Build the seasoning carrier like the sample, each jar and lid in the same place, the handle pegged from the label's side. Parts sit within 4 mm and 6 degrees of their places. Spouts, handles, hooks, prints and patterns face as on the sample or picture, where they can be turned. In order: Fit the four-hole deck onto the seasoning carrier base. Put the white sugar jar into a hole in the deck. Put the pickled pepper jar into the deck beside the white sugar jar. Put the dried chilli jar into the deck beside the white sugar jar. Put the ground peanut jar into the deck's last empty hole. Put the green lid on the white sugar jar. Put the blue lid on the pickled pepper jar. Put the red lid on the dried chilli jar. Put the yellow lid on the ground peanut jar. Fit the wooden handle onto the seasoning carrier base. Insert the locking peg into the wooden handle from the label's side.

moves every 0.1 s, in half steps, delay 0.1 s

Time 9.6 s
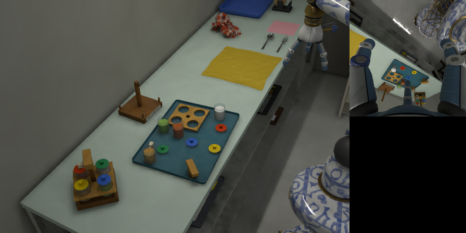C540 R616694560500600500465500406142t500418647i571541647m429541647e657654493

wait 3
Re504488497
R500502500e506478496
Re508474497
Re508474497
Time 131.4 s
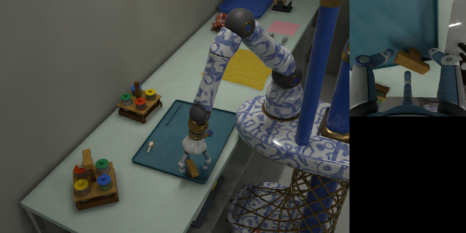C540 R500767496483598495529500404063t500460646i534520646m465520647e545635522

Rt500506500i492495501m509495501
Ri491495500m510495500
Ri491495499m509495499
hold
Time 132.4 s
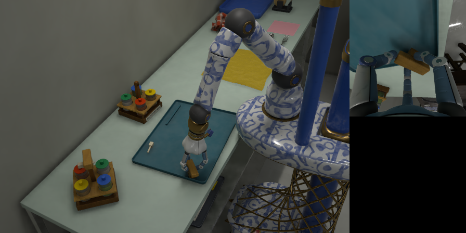C540 R500767496483598495529501404038t500466647i521511647m479511647e545635522

R502498501i491497497m510499498
R502488501
R500476500
R502472501
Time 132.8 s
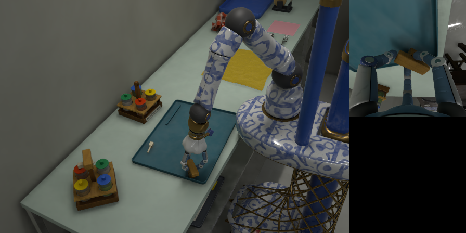C540 R500765496483598495529501404038t500465648i521511648m480511648e547634524

R499474506
R490472524500502500500
R476468544500504500500
R467464564498508499500
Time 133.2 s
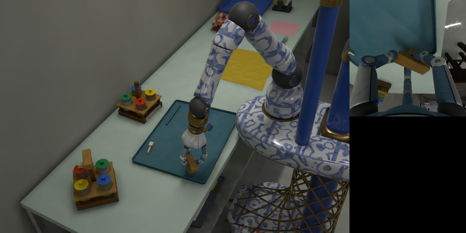C540 R499759500483598496528501404038t500465648i521511648m480511648e549630530

R457460575499514497500
R454458580499518497500
R453460582500518500500
R453460584500518500500
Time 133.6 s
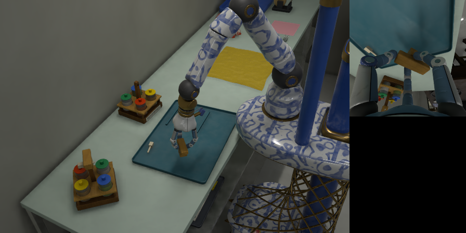C540 R490750516484599497518499402038t500465648i521511648m480511648e551628541

R451462583500520500500
R451464583500522500500
R452464585501522498500
R452464585501522498500
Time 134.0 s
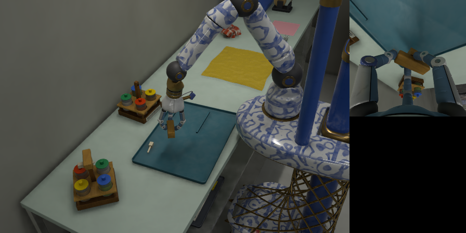C540 R480743533484599498504499400038t500465648i521511648m480511648e551628547

R451466583500522500500
R451466583500522500500
R452466585500522500500
R452468585502522501500
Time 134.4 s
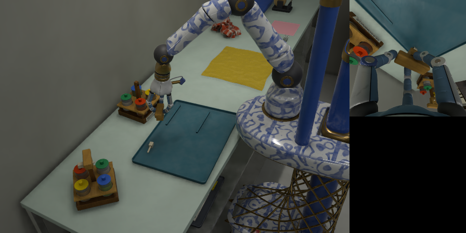C540 R468734554485599501485499401038t500465648i521511648m480511648e547631555

R452468585502522501500
R452468585502522501500
R452470585502522501500
R453472588502520501500
